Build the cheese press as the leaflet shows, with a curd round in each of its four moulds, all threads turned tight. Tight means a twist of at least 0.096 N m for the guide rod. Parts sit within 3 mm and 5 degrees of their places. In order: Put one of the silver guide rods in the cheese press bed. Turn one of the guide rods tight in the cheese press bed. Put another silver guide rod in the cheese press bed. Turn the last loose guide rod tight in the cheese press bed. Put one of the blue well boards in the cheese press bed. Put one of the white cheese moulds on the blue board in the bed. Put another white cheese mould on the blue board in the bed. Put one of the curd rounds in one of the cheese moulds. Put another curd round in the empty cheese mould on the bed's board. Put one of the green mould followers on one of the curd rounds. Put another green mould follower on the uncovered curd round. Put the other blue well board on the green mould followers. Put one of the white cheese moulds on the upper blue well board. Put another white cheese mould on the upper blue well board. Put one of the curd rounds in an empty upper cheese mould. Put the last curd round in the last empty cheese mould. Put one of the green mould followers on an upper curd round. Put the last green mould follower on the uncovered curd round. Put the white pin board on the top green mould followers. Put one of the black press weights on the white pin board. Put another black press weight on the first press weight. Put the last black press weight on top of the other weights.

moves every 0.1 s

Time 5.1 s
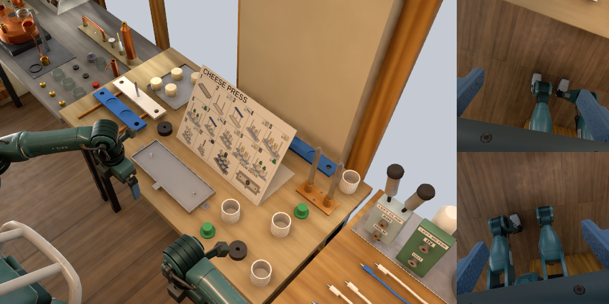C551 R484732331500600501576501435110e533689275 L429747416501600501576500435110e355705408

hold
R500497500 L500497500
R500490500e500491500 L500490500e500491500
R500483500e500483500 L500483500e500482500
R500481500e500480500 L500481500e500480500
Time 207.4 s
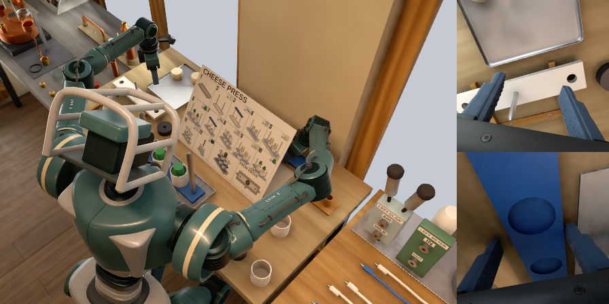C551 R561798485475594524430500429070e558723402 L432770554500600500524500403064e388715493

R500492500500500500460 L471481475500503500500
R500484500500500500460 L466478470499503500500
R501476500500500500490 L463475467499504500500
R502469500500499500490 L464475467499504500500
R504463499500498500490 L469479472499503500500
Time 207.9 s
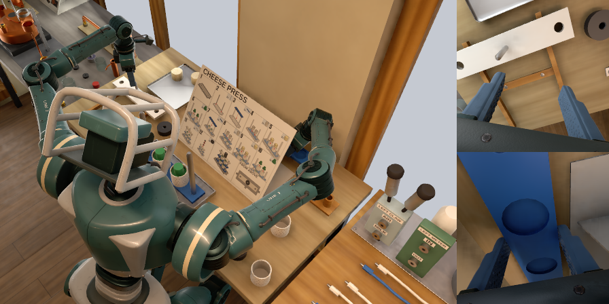C551 R562789485475594523431500428058e559718401 L414757538500600501518500402064e362711485

R506457499501498500500e500477496 L475483478499502501500
R508450498501497500500 L486490488
R510446497500496500500 L495497496500501500500
R512446496499495500500
R512447494500493500500
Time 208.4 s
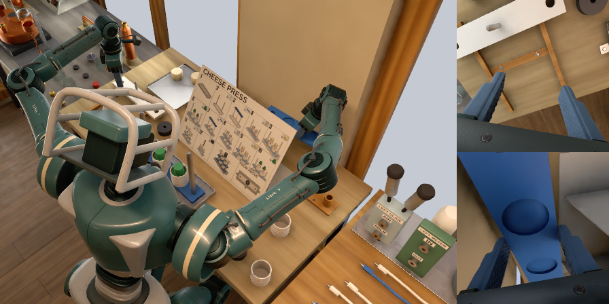C551 R566762483474594522436500424058e558707399 L407753532500600501516501401064e355712481

R512446491500492500500
R512448487500491500500e491481505
R509449483500489501500
R506451478500488501500 L500500500
R502461475500488500500
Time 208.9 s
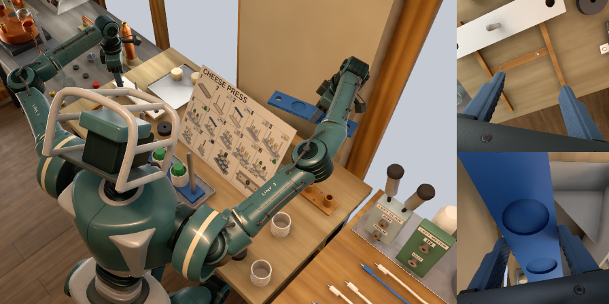C551 R572734474470594517451500413058e554698400 L407753532500600500516500401064e355712481

R499469474500488500500
R497477468499486500500
R494483463499483500500e511488469
R492494460500482501500e515492462
R491505460500481501500e516499462
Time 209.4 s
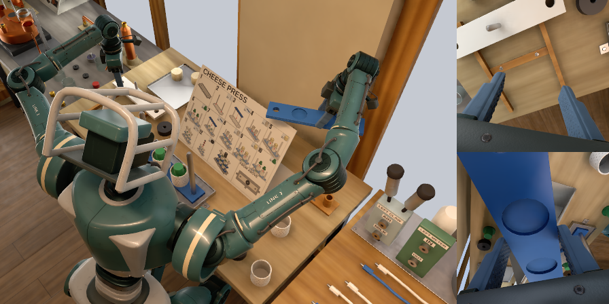C551 R569723456467594508478500402058e559691386 L407753532500600500516500401064e355712481

R491515462500481501500e516506466
R492521466499482501500e513510469
R492527467499482501500e512512471
R492532468500481501500e511515472
R493535470500481501500e510518475
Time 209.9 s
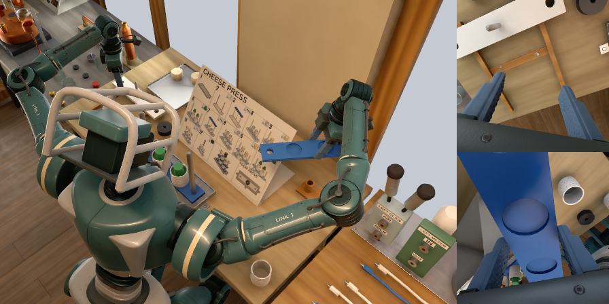C551 R565735437467594496514500401058e567697368 L407753532500600500516500401064e355712481

R494536472500481501500e508517479
R495537474500481501500e506515482
R496538475499481500500e505515484 Le501496500
R496538477499482500500e505516487
R496537478500482501500e504515488
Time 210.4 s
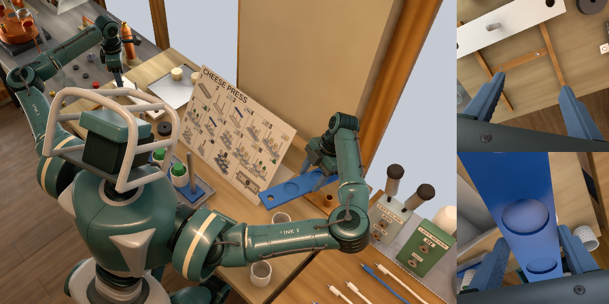C551 R562756423471594483548500412058e570706358 L407753532500600500516500401064e355711481

R497531481500485501500e502510489
R498524486500489500500
R499513492500493500500
hold
R500499500
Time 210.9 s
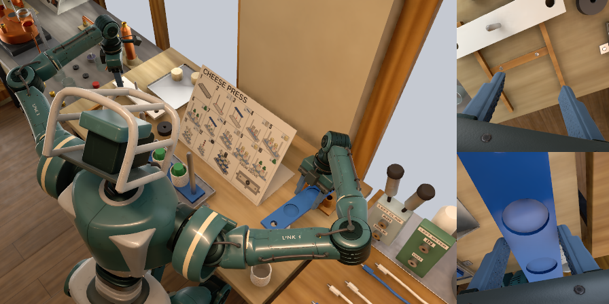C551 R561767417474594478564500423058e571710354 L407753532500600500516500401064e355711481

hold
hold
B500502497
B499506492
B498510487
B497514482
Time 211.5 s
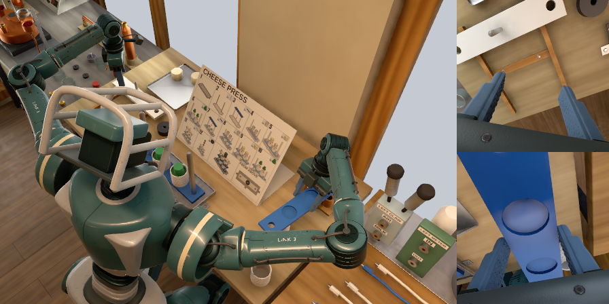C551 R560767415473594479561500421058e568710352 L409753534500600500513500401064e355711483

B496517476
B496521471
B495524467
B495527463
B495530458
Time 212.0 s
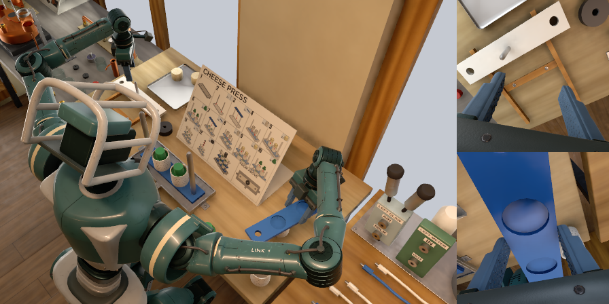C551 R551767404471594483551500414058e553710342 L416753542500600500501500400064e356711497

B494532455
B494534453
B493536451
B493538448
B493538447
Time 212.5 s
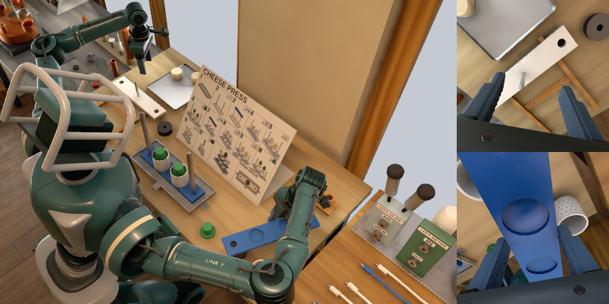C551 R536767390468594489534500406058e527710329 L429753551500600500482500402064e362711517

B494538447
B494539447
B493538448
B493537449
R500500500 B494536450
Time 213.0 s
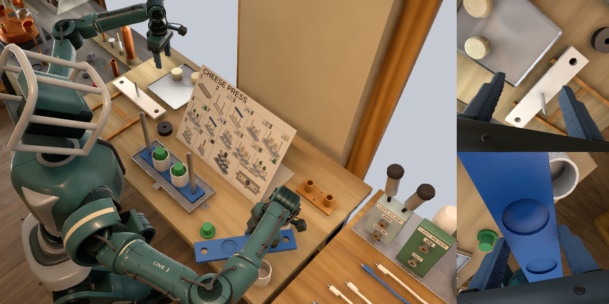C551 R518767379466594495515500401058e497710321 L445753558500600500463500407064e372711539

B494534453
B494532456
B495529459
B495527463
B495524466
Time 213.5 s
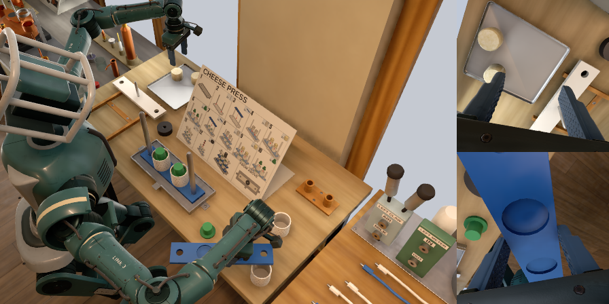C551 R502767374466594501499500400058e471710319 L458753561500600500449500414064e384711554

B496521471
B497517476
B497513482
B498509487
B499506492
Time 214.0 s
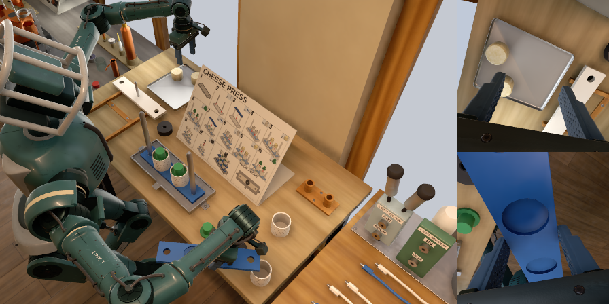C551 R494767372466594503491500400058e458710320 L464753562500600500442500418064e391711561

hold
hold
hold
hold
hold
R496497506500502500500
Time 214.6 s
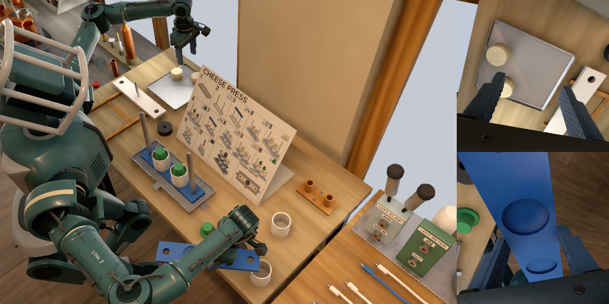C551 R494767372466594503491500400058e457710320 L465753562500600500442500418064e391711562

R491493513500504500500
R484488524500506500500
R478484533500509500500
R474482538500511500500
R473480541500512501500e504485509
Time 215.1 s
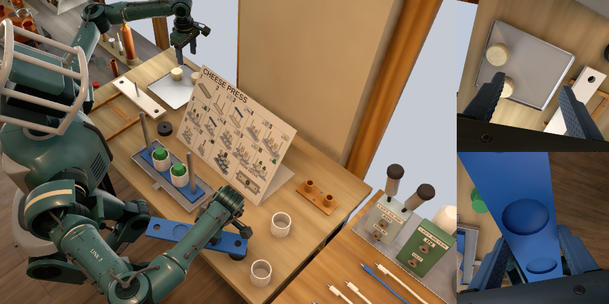C551 R485761386467594507477500403058e458707322 L465753562500600500442500418064e391711562

R473480541500512501500
R472480541500511500500
R472480542501511500500
R472480542501512500500
R473480542500512501500e507477522
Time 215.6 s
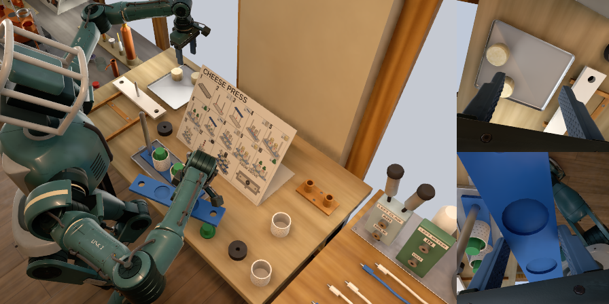C551 R469750408470594515457500410058e461698330 L465753562500600500442500418064e391711562

R473479542500512501500e506474525
R473480542500512500500e505475527
R473480542501512500500e503475528
R473480542501512500500
R474481541501512500500
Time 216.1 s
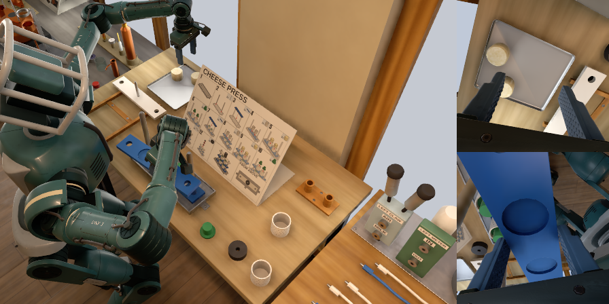C551 R454740431473594521438500422058e463684345 L465753562500600500442500418064e391711562

R478483535501510500500
R484487527500507500500
R492492515500504500500
R498497505
hold
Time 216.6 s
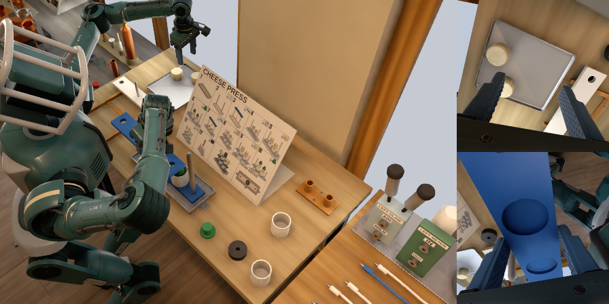C551 R447734443476594524429500430058e463677355 L465753562500600500442500418064e391711562

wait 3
R500500500
hold
hold
R508501512
R516502525e506499524
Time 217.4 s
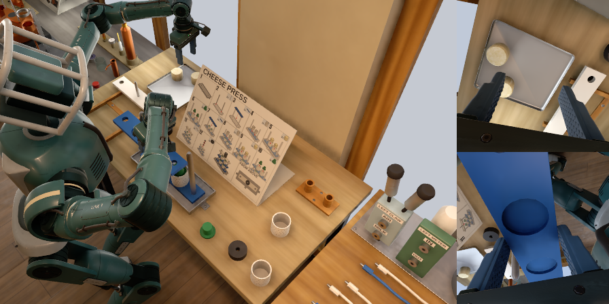C551 R449735446476594524429500429058e463677357 L465753562500600500442500418064e391711562

R519503531e507500530
R518503529e508502528
R515506524501500500500e507504523
R512509519
R506515510
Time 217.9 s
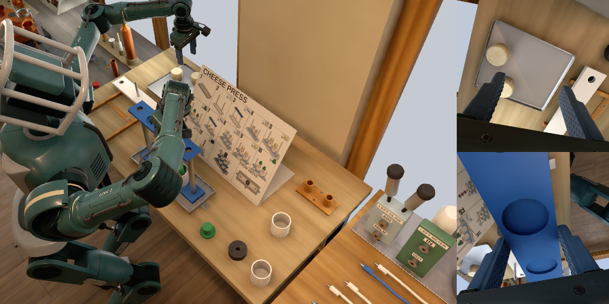C551 R457738460475594524429500429058e467679371 L465753562500600500442500418064e391711562

R502519503
R500520499
R500518500
R500510501
hold
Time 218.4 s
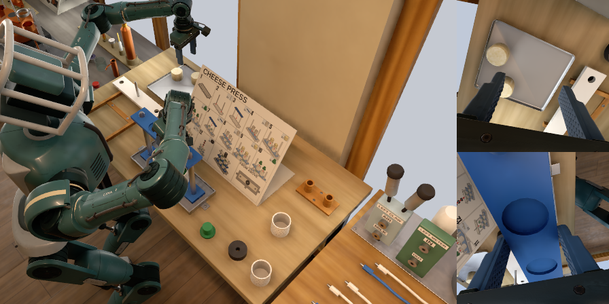C551 R457747460475594524429500429058e470682373 L465753562500600500442500418064e391711562

hold
hold
R500507500
R500521500
R500531500
R499531500
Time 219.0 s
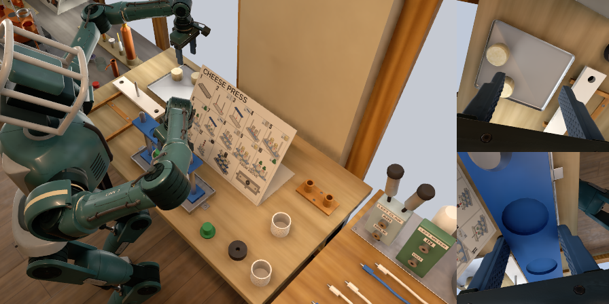C551 R457755460475594524429500429058e472685373 L465753562500600500442500418064e391711562

R499527500
R499523500
R500519501
R500516501
R499514500
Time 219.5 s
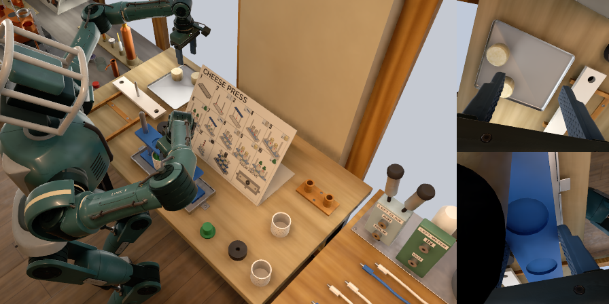C551 R457767460476594524429500429058e474690376 L465753562500600500442500418064e391711562

R499512500
R500510501
R500509501
R500506501
hold
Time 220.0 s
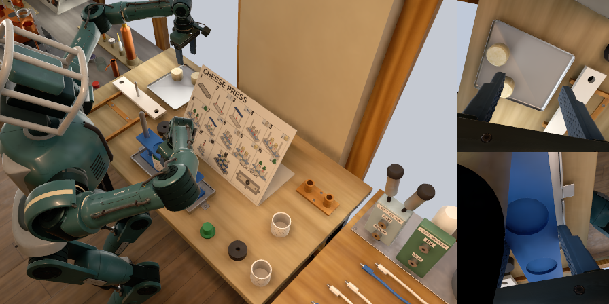C551 R457772460476594524429500429058e476692377 L465753562500600500442500418064e391711562

hold
hold
R499501501500500500517 L494504508500496500500
L486509517500491500500
R500501500 L479514525500486500500
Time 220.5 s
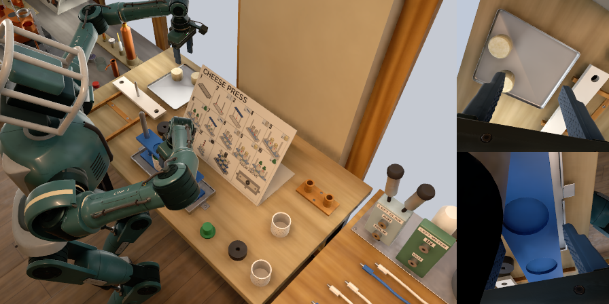C551 R457773460476594524429500429073e476692378 L461756567500600500450500413064e388712563

L475517530500484500500
L473518533500483500500
R500498500 L472517533500482500500
R500488501 L476515527500485500500
R503478502 L482511521500488500500
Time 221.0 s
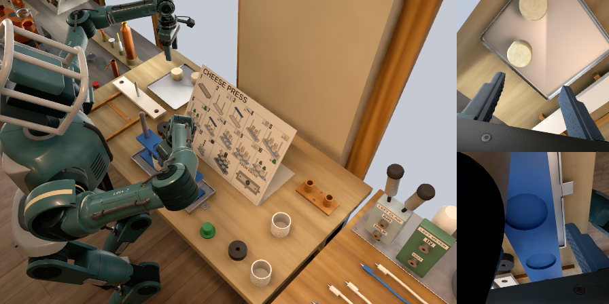C551 R457769460476594524429500429075e475692377 L447765583500600500478500402064e376719564

R512475507499498498500 L491506512
R523475512498496497500 L497502504500498501500
R537480513496495496500e498498517
R546486510496494496500e500502518
R550493499496494495500
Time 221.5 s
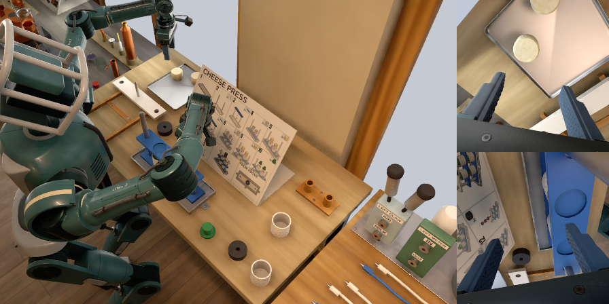C551 R475758465480596517436500423075e474690382 L445765585500600500482500402064e374719564

R551499486496494495500
R549505475497495496500
R546508470497496496500
R543511467497496496500e504508486
R542512466498496496500e503507485
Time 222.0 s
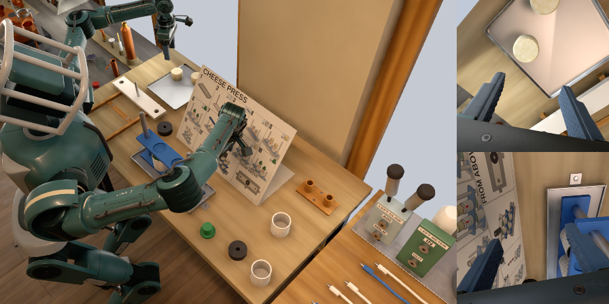C551 R501762450486599510443500418075e477696378 L445765585500600500482500402064e374719564

R541513464498495496500e503508485
R540513464497495496500
R540513464497496496500
R539515464498496496500
R539514464498496496500
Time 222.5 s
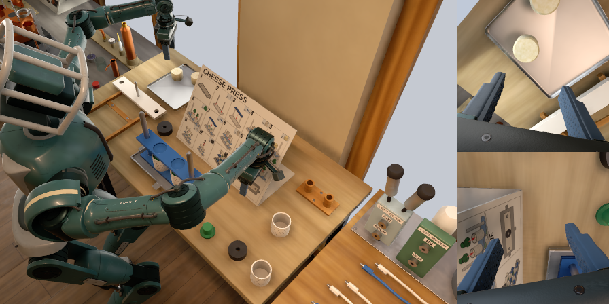C551 R523769430492600505450500413075e479702371 L445765585500600500482500402064e374719564

R540514463498496496500e503511495
R539514464498496496500
R538513465498496496500
R532511470498497496500
R525508477498497497500
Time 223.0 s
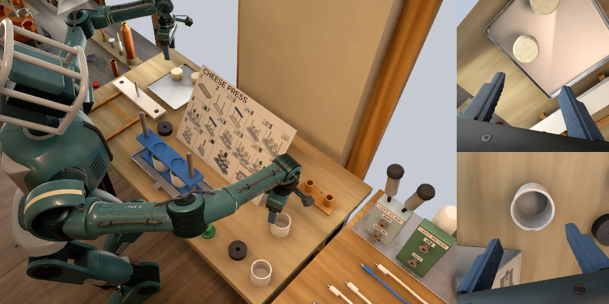C551 R542776412499600501456500410075e481710370 L445765585500600500482500402064e374719564

R514504488499498498500
hold
hold
hold
R501512500
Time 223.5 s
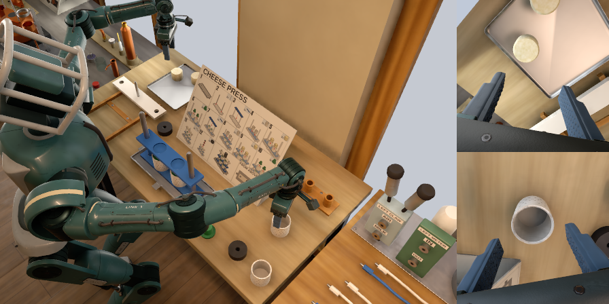C551 R545777410500600500457500410075e481712371 L445765585500600500482500402064e374719564

R502524499
R501527500
R500521500
R500517500e501507503 L500500500
R500514500e500505502
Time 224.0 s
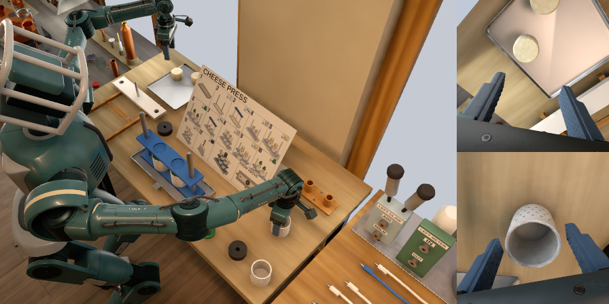C551 R545789410500600500457500410075e482718372 L445766585500600500482500402064e374719564

R500508500e500502501
hold
hold
hold
R500500500500500500460
R500500500500500500460
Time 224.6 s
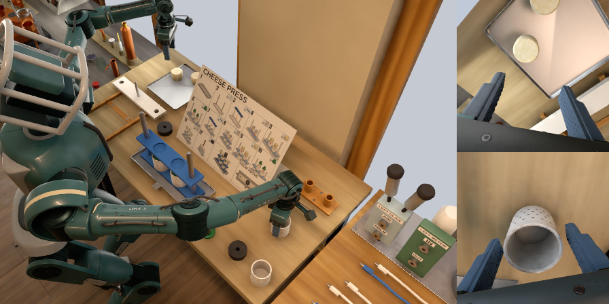C551 R545791410500600500457500410071e482718372 L445765585500600500482500402064e374719564

R500500500500500500460
R500500500500500500460
R500500500500500500490
R500500500500500500490
R500499500500500500490
R500492500
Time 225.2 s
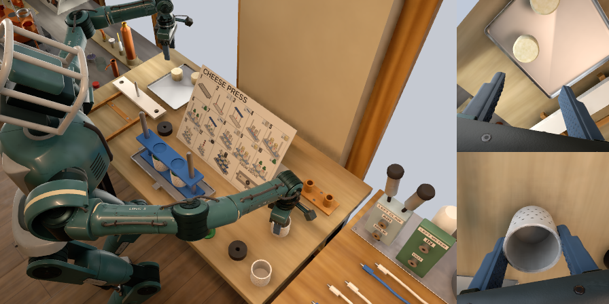C551 R545790410500600500457500410056e482718372 L445765585500600500482500402064e374719564

R498484502
R491477509
R482473517500499500500
R472472525500498500500
R465475530500498500500e494473497
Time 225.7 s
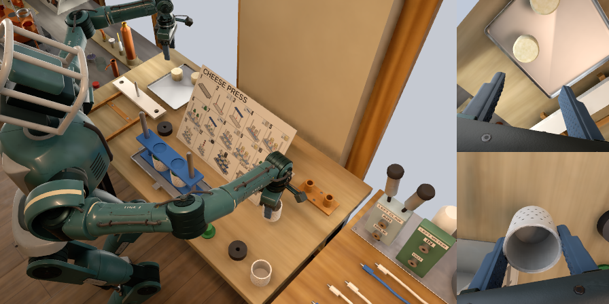C551 R536777418501600500459501409056e481709369 L445765585500600500482500402064e374719564

R463478532500498501500
R461480534500498501500
R461481535500498501500
R461482534500498500500
R461484534500498500500e494482514
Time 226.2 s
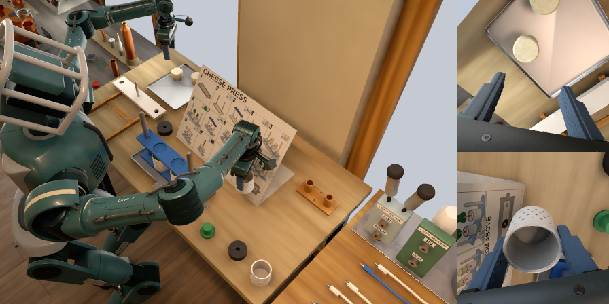C551 R514767437501600500462500407056e478698372 L445765585500600500482500402064e374719564

R460485534500497501500e494483517
R459486534500497501500e494486518
R458486533501498500500e493486519
R457487531501498500500e492486519
R456488529500498500500e492487520
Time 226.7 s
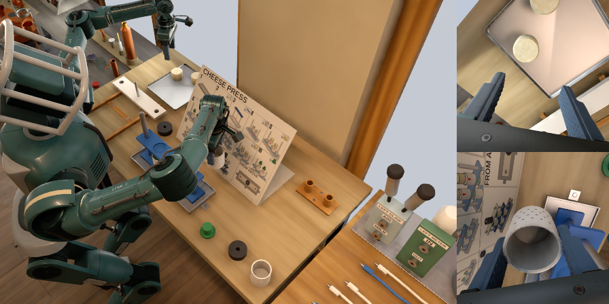C551 R491759455500600500466501406056e474690382 L445765585500600500482500402064e374719564

R454490526500497500500e491487519
R451491522e490487517
R448492516500498501500e489486514
R447493511500497501500
R447494507500497500500
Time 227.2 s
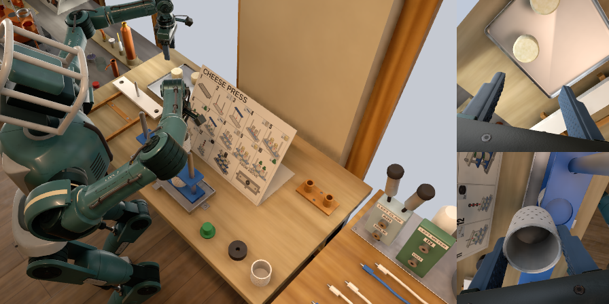C551 R463755464500600500471500404056e468682391 L445765585500600500482500402064e374719564

R448495504500497500500
R455496502e488488509
R466498501500499501500e490490507
R481499500500499501500
hold
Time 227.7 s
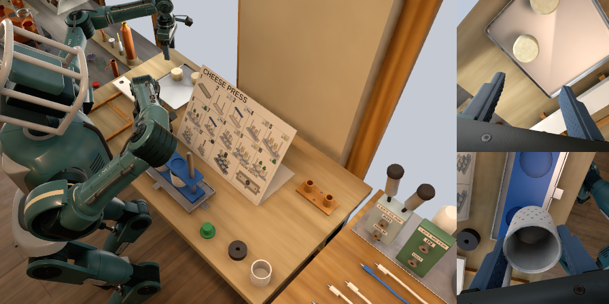C551 R445753465500600500474500403056e463677395 L445765585500600500482500402064e374719564

hold
R501499501
R501500502
R502506507
R504512512
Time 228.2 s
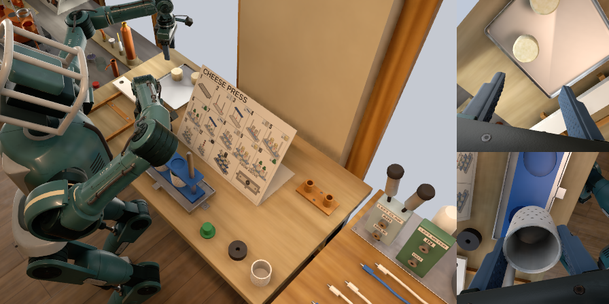C551 R446755467500600500474500403056e463677397 L445765585500600500482500402064e374719564

R504514512
R503513509
R501512505
R500511502
R500509500
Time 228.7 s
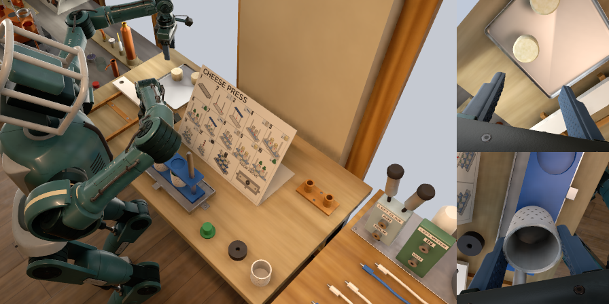C551 R447762471500600500474500403056e464681402 L445765585500600500482500402064e374719564

R500507499
R500505499
R500502500
hold
hold
R500501500500500500518
